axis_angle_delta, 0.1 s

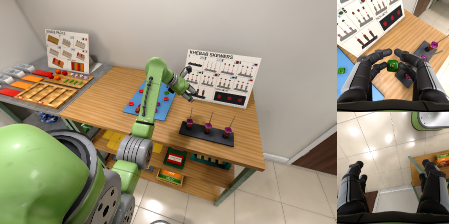R 369 -438 759, 0 0 -100, 0 100 0, 126, tips 18 -74 147, 18 74 147, -18 74 147, -18 -74 147. L 655 206 1044, 56 -42 -71, -60 -80 -1, 3, tips 18 10 145, 18 -9 144, -18 -21 146, -18 21 146. Base. Head 29 46. Camera 104 38 1498, 61 33 -72, 48 -88 0

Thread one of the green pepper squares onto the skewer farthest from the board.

right position: 0.0 0.0 0.0; index: 0.0 0.0 0.0; middle: 0.0 0.0 0.0
left position: -1.3 -6.1 1.5; rotation: -0.60 -0.27 -0.75 0.6; thumb: 0.0 0.1 -0.1; index: 0.0 0.0 0.0; middle: 0.0 0.8 -0.3; ring: 0.0 -0.8 -0.2
base: 0.0 0.0 0.0
head: -0.1 0.0
